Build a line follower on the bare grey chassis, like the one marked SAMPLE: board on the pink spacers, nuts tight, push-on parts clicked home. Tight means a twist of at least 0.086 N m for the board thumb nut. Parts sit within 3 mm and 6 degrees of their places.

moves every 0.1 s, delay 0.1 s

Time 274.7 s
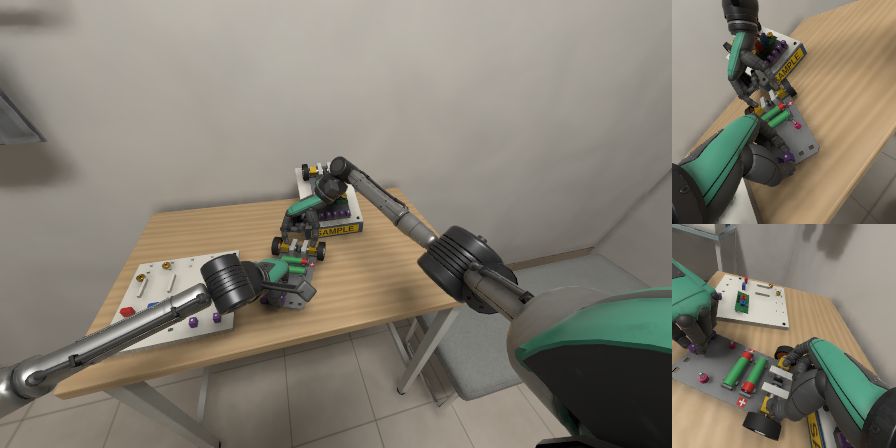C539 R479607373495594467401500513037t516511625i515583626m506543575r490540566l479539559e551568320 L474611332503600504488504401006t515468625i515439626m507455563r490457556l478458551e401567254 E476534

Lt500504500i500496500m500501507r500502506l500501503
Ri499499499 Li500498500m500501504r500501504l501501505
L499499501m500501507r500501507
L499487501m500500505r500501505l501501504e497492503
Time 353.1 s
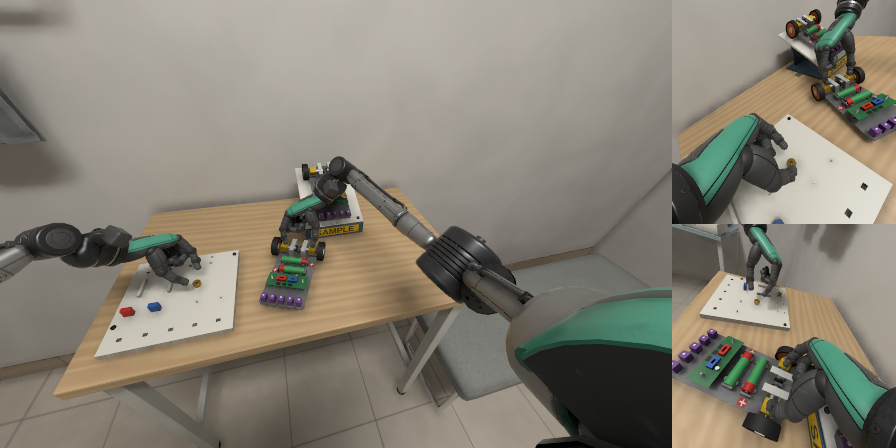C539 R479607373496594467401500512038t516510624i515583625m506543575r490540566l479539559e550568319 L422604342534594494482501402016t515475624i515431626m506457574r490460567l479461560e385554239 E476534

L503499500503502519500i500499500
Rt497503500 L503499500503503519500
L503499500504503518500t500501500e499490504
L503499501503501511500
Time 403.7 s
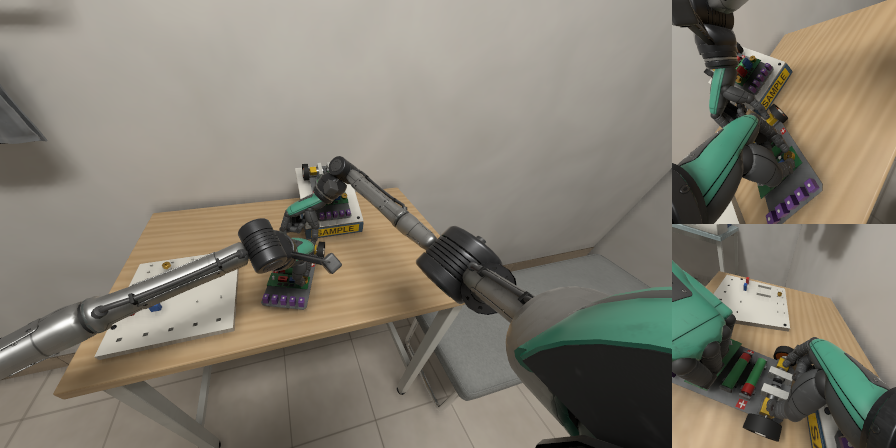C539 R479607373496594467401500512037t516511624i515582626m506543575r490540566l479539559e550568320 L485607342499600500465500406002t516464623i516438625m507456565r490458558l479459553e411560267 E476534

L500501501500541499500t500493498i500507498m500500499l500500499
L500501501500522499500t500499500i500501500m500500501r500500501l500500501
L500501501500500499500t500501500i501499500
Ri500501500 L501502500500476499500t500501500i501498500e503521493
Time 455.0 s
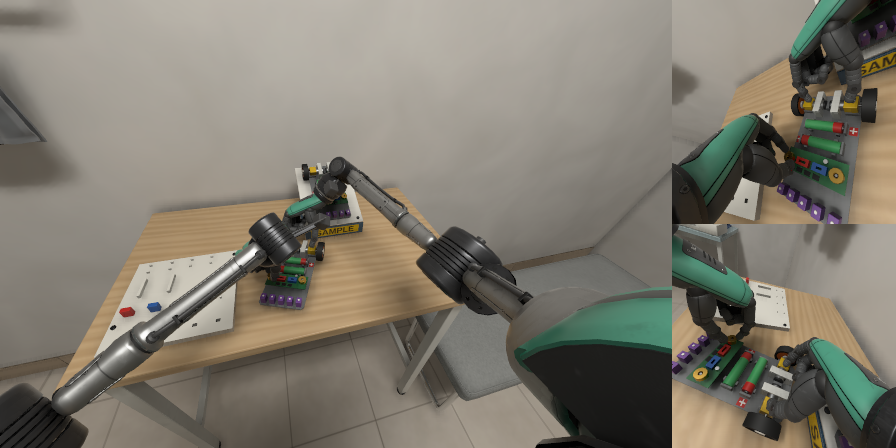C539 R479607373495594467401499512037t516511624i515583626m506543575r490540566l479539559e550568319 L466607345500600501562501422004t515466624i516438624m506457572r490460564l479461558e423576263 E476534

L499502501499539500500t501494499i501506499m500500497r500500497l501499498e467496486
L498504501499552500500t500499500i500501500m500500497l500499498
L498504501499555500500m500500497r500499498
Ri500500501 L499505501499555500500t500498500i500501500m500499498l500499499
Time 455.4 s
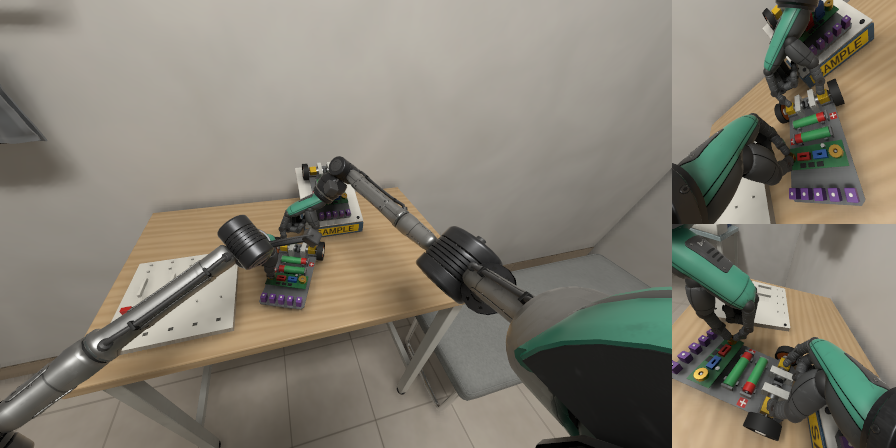C539 R479607373496594467401500512037t516511624i515583625m506543575r490540566l479539559e550568320 L466606345500600501515501401000t516460622i516444623m506456568r490460560l479460554e414574260 E476534

L499505501499555499500
L498505501499555499500t500496498i500503499m500499498r500499498l500499499
L499505502499554499500t501496498i501504499l500500499
Rt496501501 L499505502500538499500t500498499i500502499m500501500r500499500
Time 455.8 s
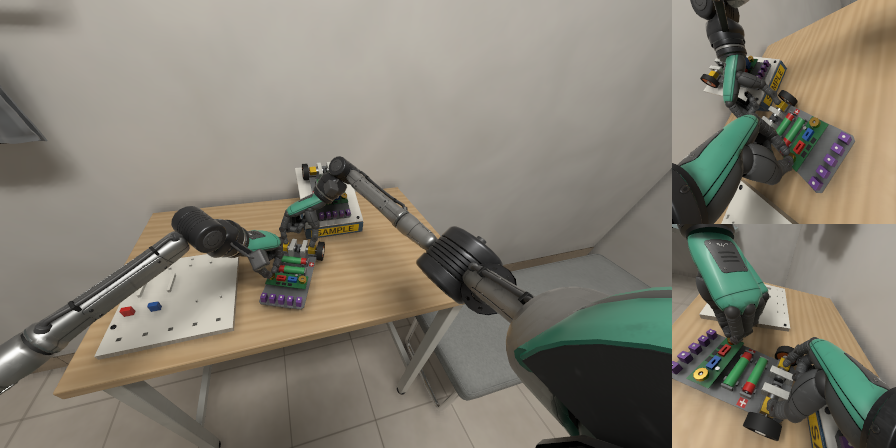C539 R479607373495594467401499512037t516511624i515583626m506543575r490540566l479539559e550568320 L466606345499600500440499420000t516460622i516444623m506455565r490459558l478459553e405569257 E476534

L499505501500517499500t499504501i499496501m500502504r500500502l500500502
Lt499510502i499491502m500501508r500501506l501502506
Lt499512502i499490502r500500504l500501504
Lt498513503i498489503r500500504
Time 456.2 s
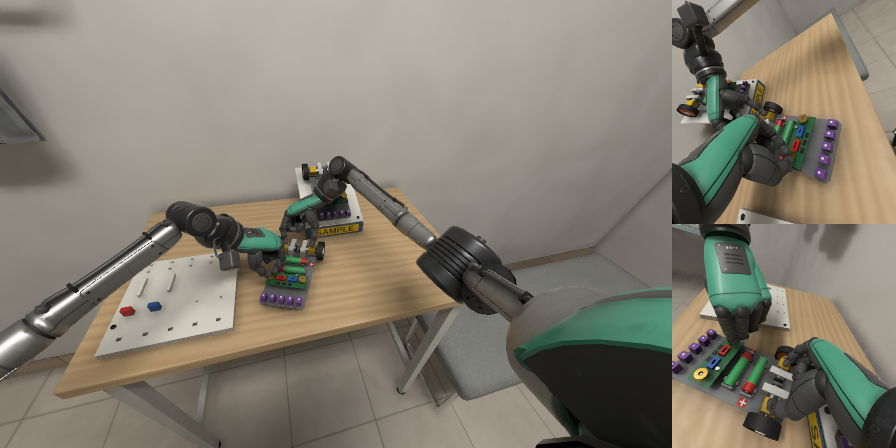C539 R479607373496594467401500512036t516512625i515583626m506543575r490540566l479539559e550568320 L466606345500600501422500437000t516463622i516441624m507457571r490459562l479460557e406567259 E476534

Lt499510502i499493502m500500502l500500502
Rt496500500 L500500501500499500500t500502501i500499501r500500502l501501502
L500500501500484500500t500499500
L499501501500463500500t500497499i500502499r500501501
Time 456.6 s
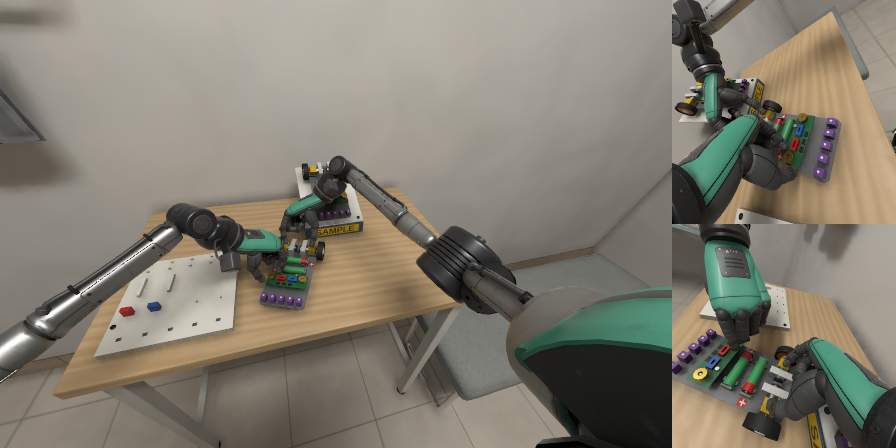C539 R479607373496594467401500512037t516511625i515582626m506543575r490540566l479539559e550568319 L466607345500600500423500437016t515475625i515432626m507457574r490459565l479461559e406568258 E476534

L500501501500450500500
L501500501501447500500r500501501
L501500501501446500500
Rt496500499i500500499 L501500501500445501500t500499500i500501500e526509514
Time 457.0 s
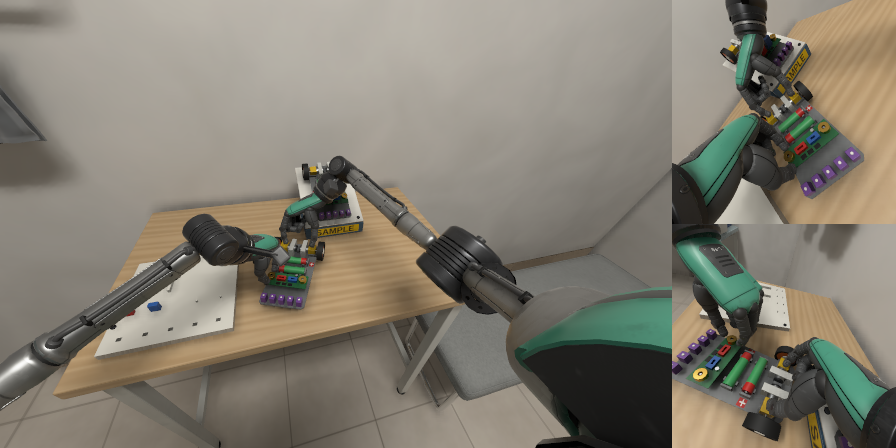C539 R479607373496594467401500512037t516511625i515582626m506543575r490540566l479539559e550568320 L466607345500600500484500401012t515472624i515434625m507457574r490460566l479461559e406571256 E476534

L501499501500445501500t500496500i500504500
L501499501500447501500
L501500501500463501500t500496500i500504500
L501500501500486502500
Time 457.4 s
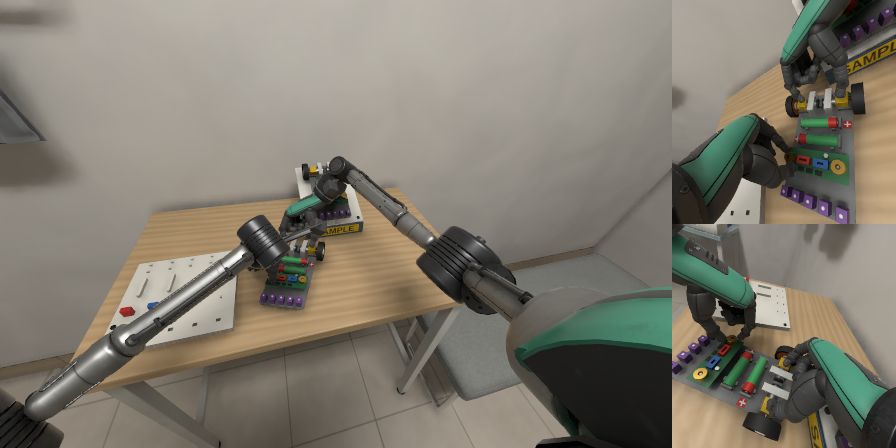C539 R479607373496594467401500512037t516511624i515583625m506543575r490540566l479539559e550568319 L466607345501600501551500414007t515469624i515437625m507457574r490460566l479461559e419575262 E476534

Ri500500501 L500501501499514501500t501493498i501507498m500500499r500500498l500500499
L499501501499538500500t501488496i502512496m500500497r500500497l500500497e470494487
Rt496500501 L498501501499549500500t501488496i502513495
L499501501500552500500t501487496i502513496m500500497r500500497l501500497
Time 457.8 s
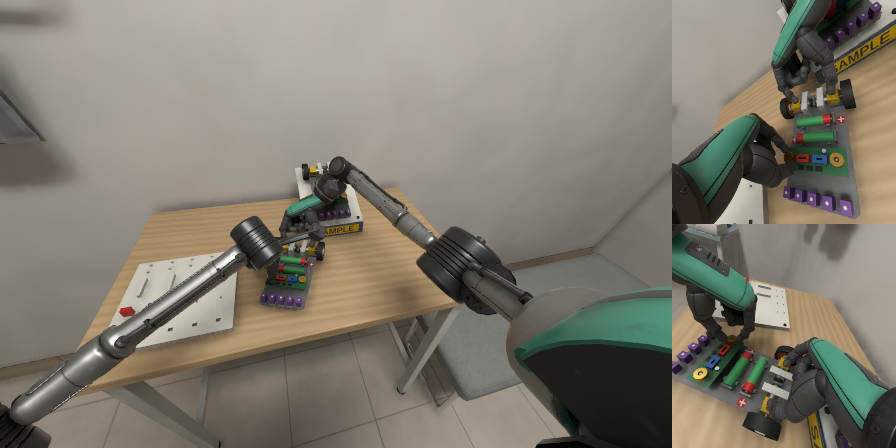C539 R479607373495594467401499512037t516511624i515582625m506543575r490540566l479539559e550568319 L466607345500600500531500405004t516467624i515439625m507457572r490460564l479461557e417575261 E476534

L500501501500553499500m500500497r500500497l501499497
L499500501500553499500m500500497
L499501502500552499500i502513496m500500497r500500497l500500498
L500501502500551499500t499491497i502512496l500500498
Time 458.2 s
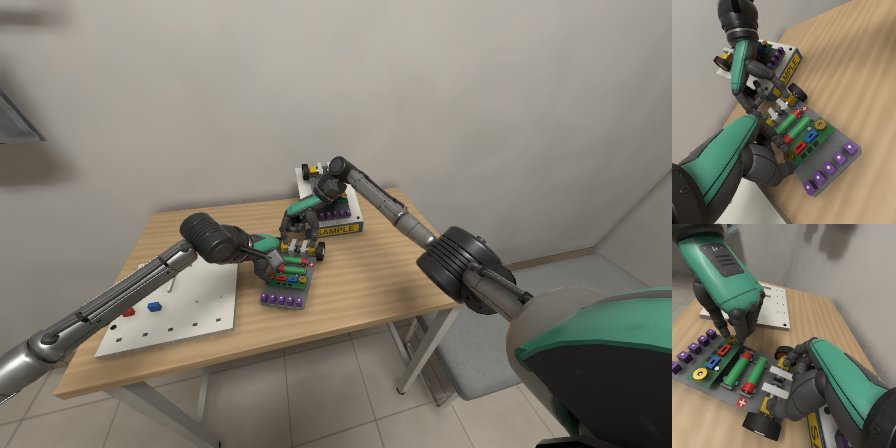C539 R479607373496594467401500512037t516511625i515582626m506543575r490540566l479539559e550568319 L466607345499600500457500410003t516466624i515439625m507456568r491460561l479460554e406570256 E476534

L500500502500536498500t500496499i501505499m499500500r500500499l500500499
Lt499500500i500499500m500500502r500500502l500500501
Ri499500500 L500501501500487499500t500501500i500498500r500500502
L500501500499463500500t500501500i500498500
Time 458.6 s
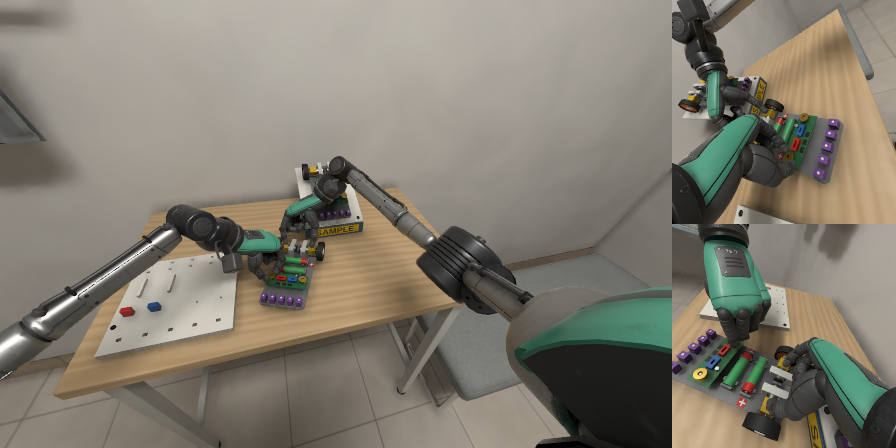C539 R479607373496594467401500512037t516511625i515582626m506543575r490540566l479539559e550568319 L466607345500600500426500433005t517467624i516438625m507456569r491460560l479460554e405567258 E476534

L500501500500451500500t500501500i500498500
L500500501500448501500
L501500501500447501500
L501500501500446501500t499500500i500501500m499500505r499500505l500500505e526509515
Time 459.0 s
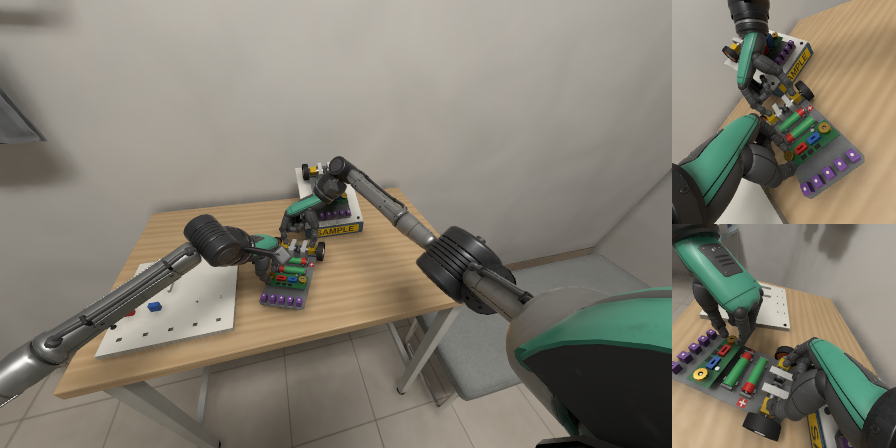C539 R479607373496594467401500512037t516511625i515582626m506543575r490540566l479539559e550568320 L466607345500600500487500401007t516468624i516436625m507456569r491460561l479460554e406570256 E476534

Ri500500499 L501500501501446501500t499498500i500504500
Rt496500499 L501500502501448501500l500500504
L501500501500465501500i500502499m500500501
Lt501493498i501506498m500500498r500499498l500500499
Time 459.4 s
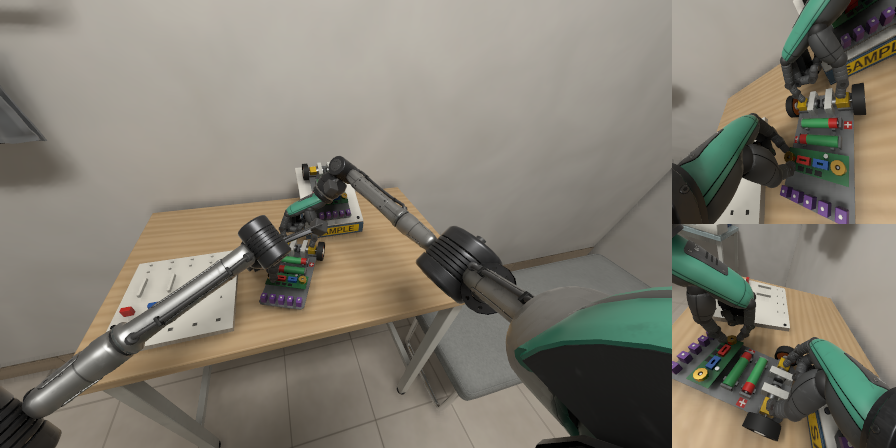C539 R479607373496594467401500512037t516511624i515582625m506543575r490540566l479539559e550568319 L466607345501600502557501418006t515468624i516438626m506456574r490460566l479461559e419574263 E476534

Ri500500501 L499501501499514501500t501488496i501511496m500500497r500500497l500500497
L499501501499537500500t501487496i501512496m500500497l501500497e470494486
L499501501499550500500i502512496m500500497r500500497
Rt496501501 L499501501500553500500m500500497r500500497l501499498
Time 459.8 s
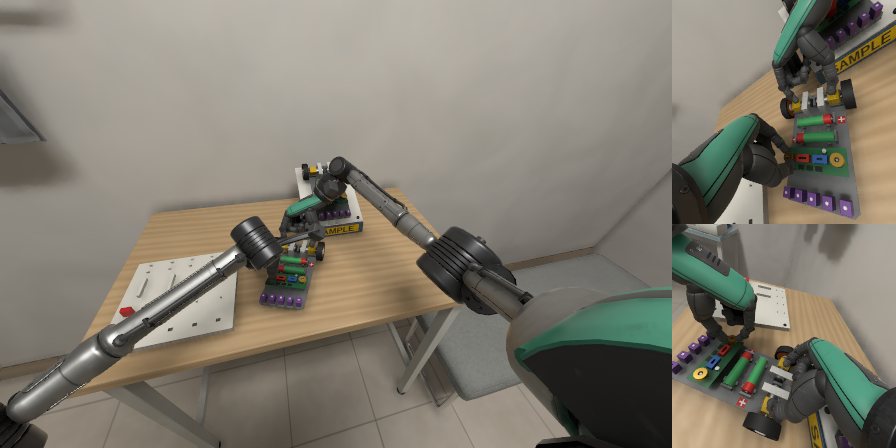C539 R479607373495594467401499512037t516511624i515582625m506543575r490540566l479539559e550568319 L466607345500600500532500405003t516466624i516439625m506456571r490460563l479461557e416574262 E476534

L499501501500553499500m500500497l500500498
Ri501501500 L499501501500552499500m500500497r500500497l500500498
L499501502500552499500m500500497l500500498
L499501502500551499500t500490497i501510497
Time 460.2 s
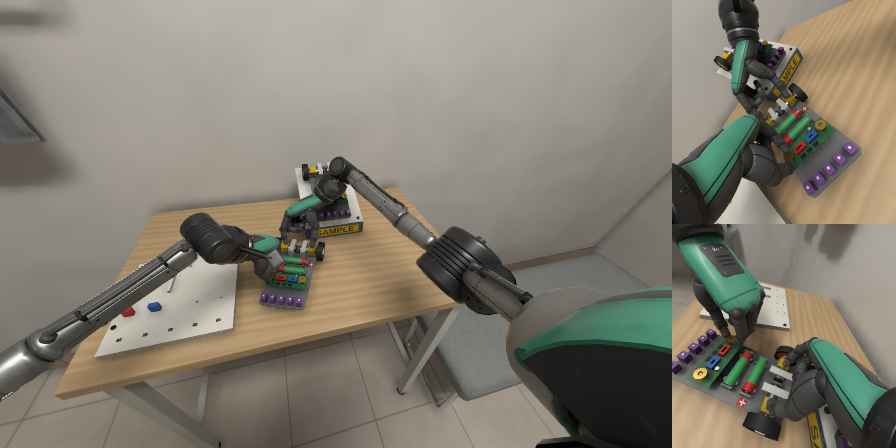C539 R479607373495594467401499512036t516512624i515582626m506543575r490540566l479539559e550568319 L466607345499600500466500406003t516466624i516439625m506456568r490460560l479460554e405569256 E476534

Rt495501500 L500500502500536498500t500496499i500504499m500500501r500499500l501500500
L500500502500517499500t500501500i500499500r500500501l500500501
Ri499500500 Lt500501500
L500501501t499501500i500498500
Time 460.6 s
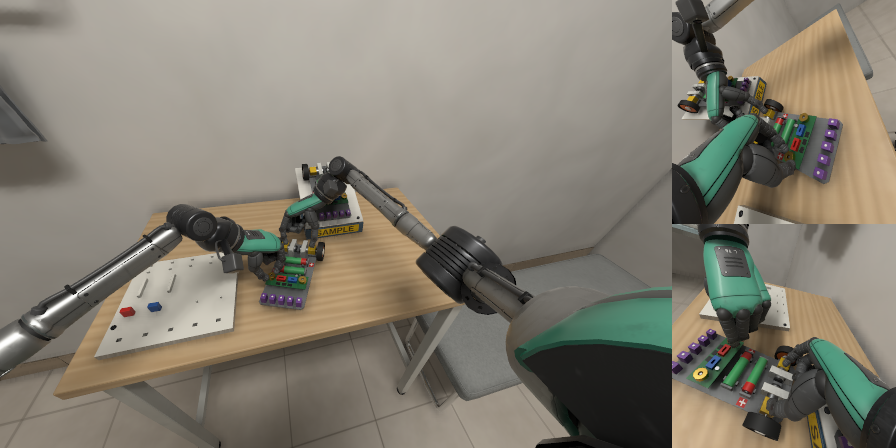C539 R479607373496594467401500512037t516512624i516583626m506543575r490540566l479539559e550568319 L466607345500600501424500435005t516467624i516438625m506456568r490460560l479460554e405566258 E476534

Rt495500500 Lt499501500
Ri500499500
L500501501500499499500
L499501501500484500500
L499501501499464500500
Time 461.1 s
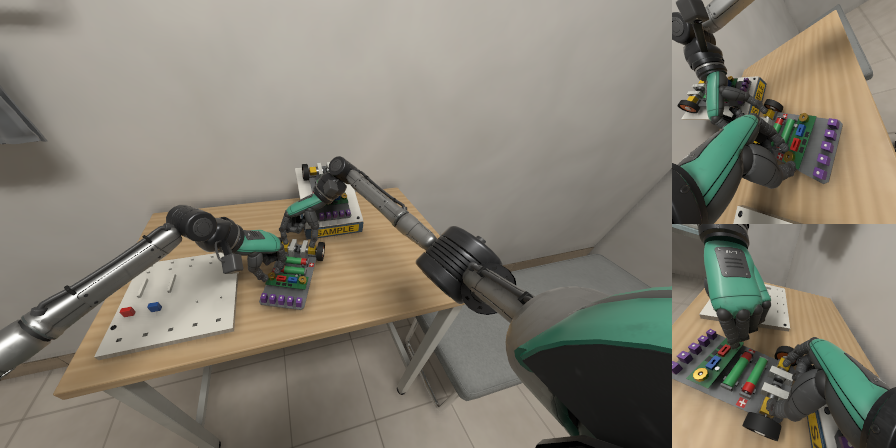C539 R479607373496594467401500512037t516511624i515583625m506543575r490540566l479539559e550568319 L466607345500600500426501433007t515468624i516437625m506456568r490460560l478460554e405566258 E476534

L500500500500452500500t500501500m500500501r500500501l501500501
L501500500500449500500
L501500501500448501500i500501500
L501500501500448501500t500500501m500500506r500500505l500501505e524509514
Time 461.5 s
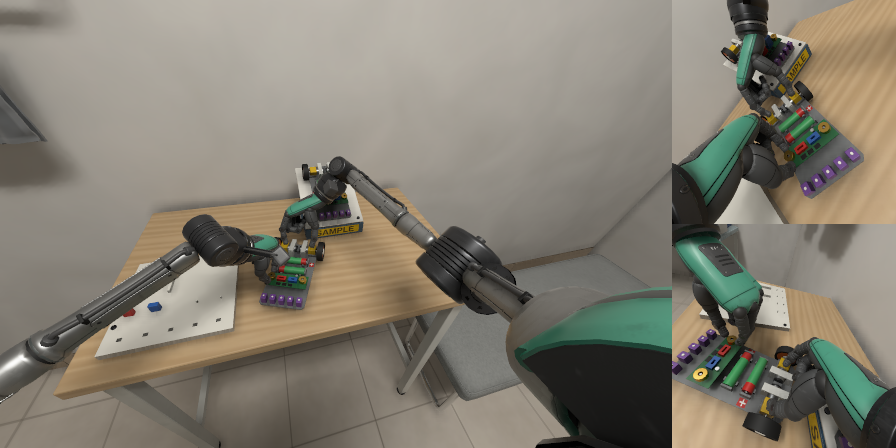C539 R479607373496594467401500512037t516511624i515582625m506543575r490540566l479539559e550568320 L466607345501600500475500403008t515469624i516436625m506456569r490460561l479460555e405569256 E476534

L501500501501448501500t500497500i500503500
L501500501500449501500t499500500i499500500m500500504
L501500501500465501500t500495499i500505499
L501500501t501490497i501510497m500500497r500499498l501500498
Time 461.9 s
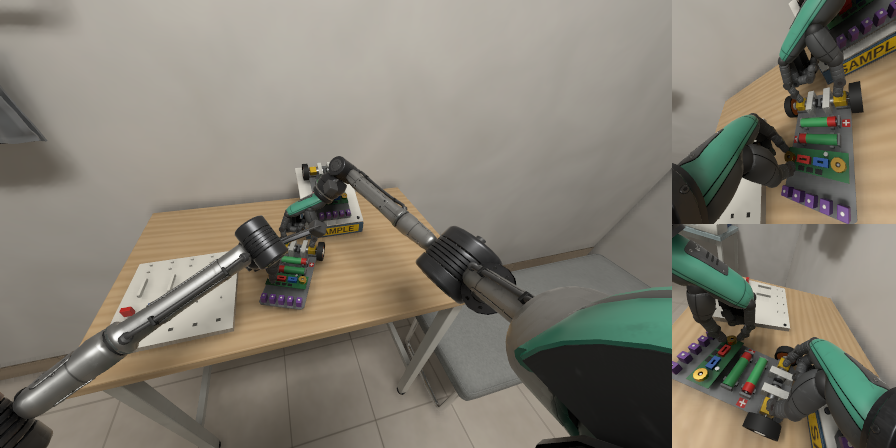C539 R479607373496594467401500512037t516511625i515582625m506543575r490540566l479539559e550568319 L466607345501600501548500412007t515468624i515437625m506456574r490460566l479461559e417573262 E476534

L499501501499514501500t501486496i502514496r500500497
Rt496500499 L499501501499537501500t501487496m500500497l501500497e471493487
L499501501499548500500m500500497r500500497l501500497
L499502501499551500500m500500497r500500497
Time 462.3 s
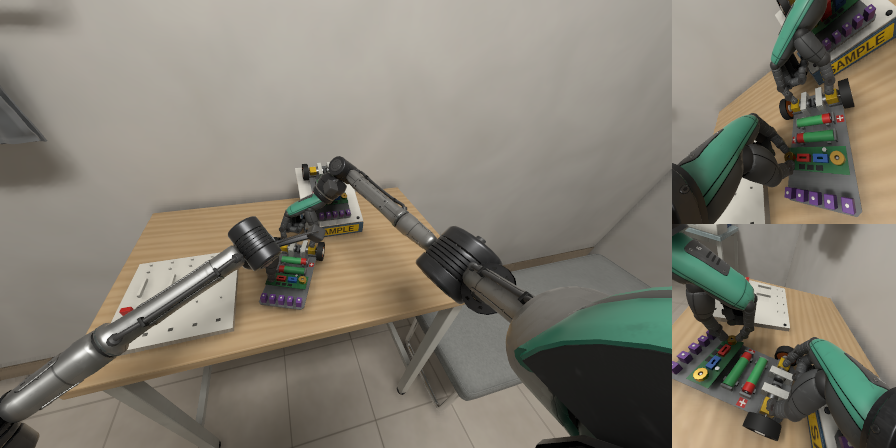C539 R479607373496594467401500512037t516511624i515582625m506543575r490540566l479539559e550568320 L466607345500600501529501404003t515466624i516440625m507456571r490460563l479461557e415573262 E476534

L499502501500552499500m500500497r500500497l500500498
L499501501500552499500m500500497r500500497l500500498
Ri499500500 L499502501500551499500
Rt496501501 L499502502500549499500t501490497i502511497m500500498r500500498l500500498
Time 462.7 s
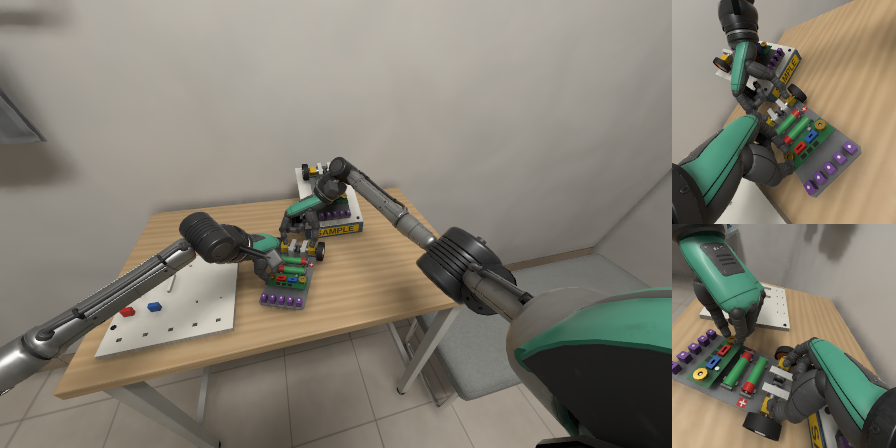C539 R479607373495594467401499512037t516511624i515582625m506543575r490540566l479539559e550568319 L466607345499600500456500410003t515465624i516439625m507456567r490460559l479461554e405568257 E476534

L500501501500535498500t501496499i501504499m499500500r500499500l501500500
L500501501t500501500i500499500m500500501r500500501l500500501
L499502501499488499500t500501500
L499502501499464500500t500502500i500498500
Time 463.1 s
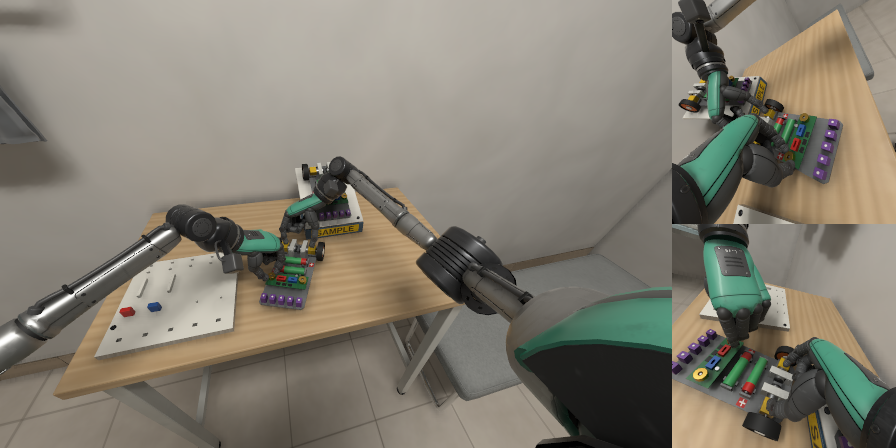C539 R479607373495594467401499512037t516511624i514582625m506543575r490540566l479539559e550568319 L466607345500600500426500433005t515467624i516438625m506456567r491460559l479461554e404566258 E476534

L500501500500452501500t500502500i500498500
Rt496501500i501500500 L501500500501449501500t500502500
L501500501501448500500e516509508
L501500502500448500500t500499501i499502500m499501507r499499506l500500505
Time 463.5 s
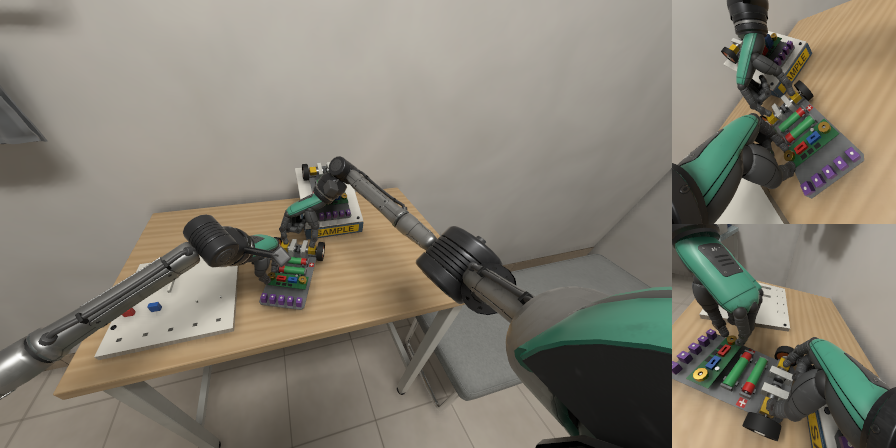C539 R479607373496594467401500512037t516511624i515582625m506543575r490540566l479539559e550568320 L466607344500600500485500401008t515469624i516436625m507456567r491460560l479461554e405569256 E476534

Ri500501500 L501499502500448501500t501500500i499501500
L501499501500449501500t501495499i501506499m500500504r500499504
L501500500500465501500t500498500i500504500m500499502r500500502
L501500501500487501500t500495499i500504499
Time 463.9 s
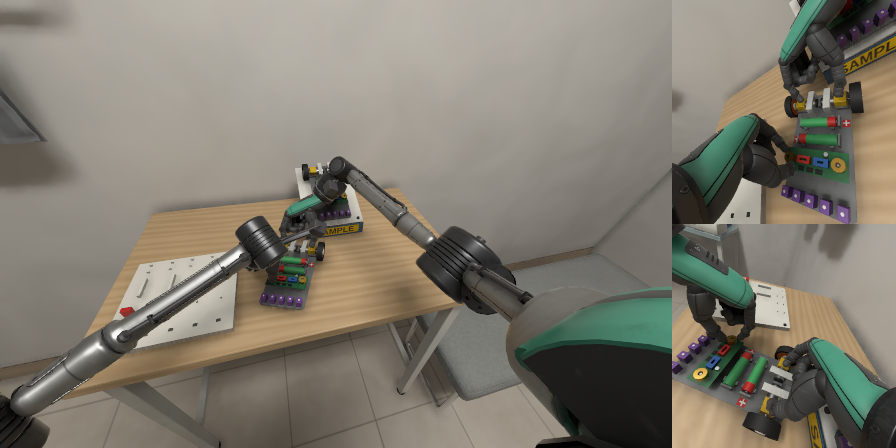C539 R479607373496594467401500512037t516512624i515582625m506543575r490540566l479539559e550568319 L466607345501600501548500412006t515468624i515437625m506457574r490460565l478461559e417573263 E476534

L500501501499514501500t501491497i501509497m500500498r500500498l500500498e488495497
L499501501499537501500t502486495i502514495r500500497l501500497
L499501501499548500500t502487496m500500497
L499501501500551500500m500500497r500500497l501499497
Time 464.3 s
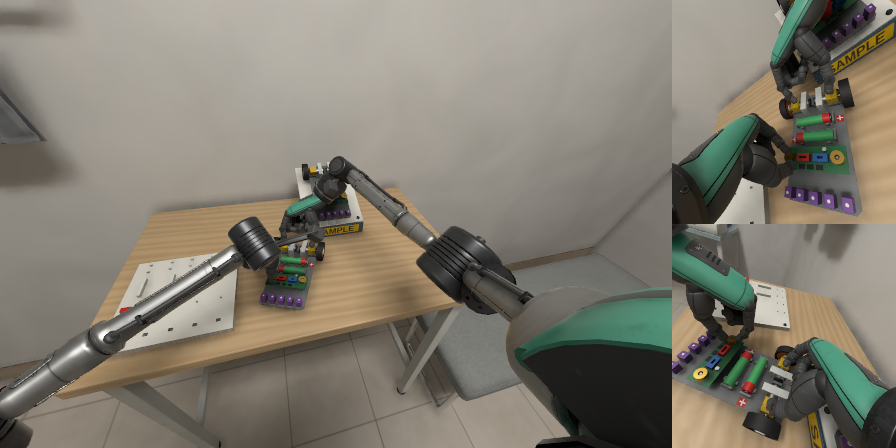C539 R479607373496594467401500512037t516512624i515583625m506543575r490540566l479539559e550568320 L466607345500600500529501404003t515466624i515439625m506456572r490460563l479461557e414571262 E476534

L500501502500552499500m500500497r500500497
L500501502500551499500m500500497l500499498
Rt496500500 L500501501500551499500m500500497r500500497l500500498
L499502501500550499500t501489497i502511497
